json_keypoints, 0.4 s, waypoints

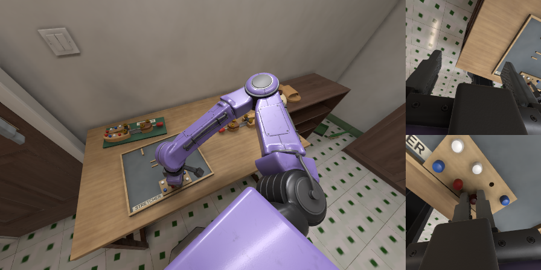R 347 -117 35, 0 0 -100, 74 -67 0, 13. L 600 240 316, 0 0 -100, 0 -100 0, 94. Base. Head -39 49. Camera 111 -49 593, 51 -42 -75, -63 -78 0
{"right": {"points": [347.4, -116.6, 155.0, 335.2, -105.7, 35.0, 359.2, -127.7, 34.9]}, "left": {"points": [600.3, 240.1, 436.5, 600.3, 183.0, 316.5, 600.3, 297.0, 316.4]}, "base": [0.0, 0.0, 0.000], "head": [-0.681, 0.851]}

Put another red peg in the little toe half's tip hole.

{"right": {"points": [348.3, -124.4, 181.9, 340.6, -117.5, 61.9, 355.6, -131.4, 61.9]}, "left": {"points": [600.4, 240.1, 436.5, 600.4, 183.1, 316.5, 600.4, 297.1, 316.5]}, "base": [0.0, 0.1, 0.000], "head": [-0.680, 0.851]}
